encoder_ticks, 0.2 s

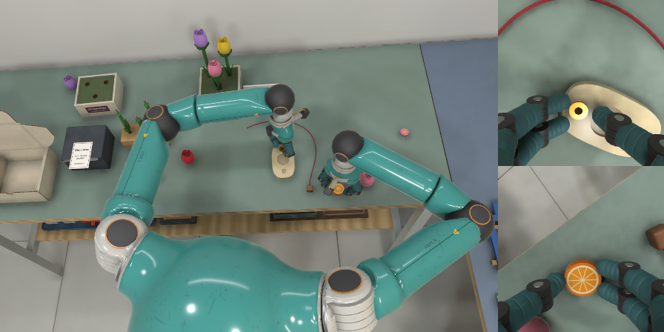R joints 89 68 -51 124 85 -97 1, 438 -183 769, 1 0 -100, 28 96 0, 27, tips 0 -22 145, 12 22 147, -12 22 147. L joints 109 35 -64 88 -98 98 -64, 523 -6 780, 0 0 -100, -76 -66 0, 20, tips 0 19 146, 12 -18 147, -12 -18 146. Torso joints 321. Base. Camera -85 -172 1908, 42 19 -89, 26 -96 -9
3057,2825,1470,3460,3010,939,2059,27,0,-22,145,12,22,147,-12,22,147,3290,2450,1323,3051,931,3157,1320,20,0,19,146,12,-18,147,-12,-18,146,321,0,0,2048

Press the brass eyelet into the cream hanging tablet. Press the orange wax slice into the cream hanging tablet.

3057,2825,1470,3460,3010,939,2059,13,0,-17,144,12,18,146,-12,18,146,3294,2455,1326,3044,935,3161,1311,20,0,19,146,12,-18,147,-12,-19,146,321,0,0,2048
